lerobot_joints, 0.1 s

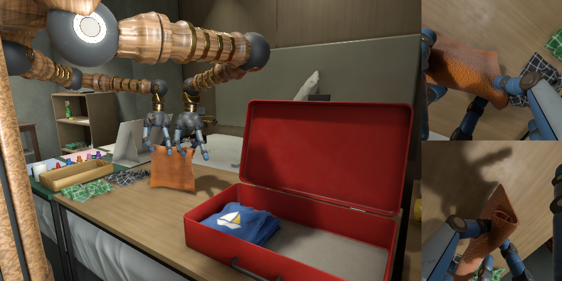R joints 18 88 -104 93 96 -77 -98, 618 42 183, -16 2 -99, -98 15 16, 11, tips 0 -12 177, 126 0 173, 0 19 178, -116 0 177. L joints 50 82 -100 109 85 -89 52, 593 226 182, -15 2 -99, -98 15 15, 13, tips 0 17 178, 116 0 177, 0 -15 177, -116 0 177. Torso joints 397. Base. Camera -184 -768 502, 75 63 -23, 64 -77 -4
{"right_j1.pos": 18.2, "right_j2.pos": 88.0, "right_j3.pos": -104.3, "right_j4.pos": 93.1, "right_j5.pos": 96.3, "right_j6.pos": -76.9, "right_j7.pos": -97.9, "right_grip.pos": 5, "right_thumb_x.pos": 0.0, "right_thumb_y.pos": -11.7, "right_thumb_z.pos": 176.8, "right_index_x.pos": 126.4, "right_index_y.pos": -0.1, "right_index_z.pos": 172.8, "right_middle_x.pos": -0.4, "right_middle_y.pos": 18.6, "right_middle_z.pos": 177.6, "right_ring_x.pos": -115.8, "right_ring_y.pos": 0.0, "right_ring_z.pos": 177.3, "left_j1.pos": 50.2, "left_j2.pos": 81.7, "left_j3.pos": -100.4, "left_j4.pos": 109.4, "left_j5.pos": 85.4, "left_j6.pos": -88.5, "left_j7.pos": 51.6, "left_grip.pos": 7, "left_thumb_x.pos": 0.0, "left_thumb_y.pos": 17.4, "left_thumb_z.pos": 178.1, "left_index_x.pos": 115.8, "left_index_y.pos": -0.2, "left_index_z.pos": 177.3, "left_middle_x.pos": 0.3, "left_middle_y.pos": -15.4, "left_middle_z.pos": 177.3, "left_ring_x.pos": -115.9, "left_ring_y.pos": 0.0, "left_ring_z.pos": 177.3, "t1.pos": 396.6, "forward.pos": 0.0, "left.pos": 0.0, "turn_left.pos": 0.0}

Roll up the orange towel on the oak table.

{"right_j1.pos": 17.5, "right_j2.pos": 88.3, "right_j3.pos": -103.5, "right_j4.pos": 90.8, "right_j5.pos": 97.7, "right_j6.pos": -78.1, "right_j7.pos": -99.7, "right_grip.pos": 0, "right_thumb_x.pos": 0.0, "right_thumb_y.pos": -7.1, "right_thumb_z.pos": 174.2, "right_index_x.pos": 128.8, "right_index_y.pos": -0.1, "right_index_z.pos": 171.2, "right_middle_x.pos": 0.3, "right_middle_y.pos": 9.2, "right_middle_z.pos": 172.7, "right_ring_x.pos": -116.1, "right_ring_y.pos": 0.0, "right_ring_z.pos": 176.9, "left_j1.pos": 49.2, "left_j2.pos": 82.5, "left_j3.pos": -99.5, "left_j4.pos": 107.1, "left_j5.pos": 87.1, "left_j6.pos": -89.4, "left_j7.pos": 50.2, "left_grip.pos": 0, "left_thumb_x.pos": 0.0, "left_thumb_y.pos": 10.3, "left_thumb_z.pos": 174.2, "left_index_x.pos": 115.4, "left_index_y.pos": -0.2, "left_index_z.pos": 177.4, "left_middle_x.pos": 0.0, "left_middle_y.pos": -6.8, "left_middle_z.pos": 172.9, "left_ring_x.pos": -116.5, "left_ring_y.pos": 0.0, "left_ring_z.pos": 176.5, "t1.pos": 394.9, "forward.pos": 0.1, "left.pos": 0.1, "turn_left.pos": 0.0}
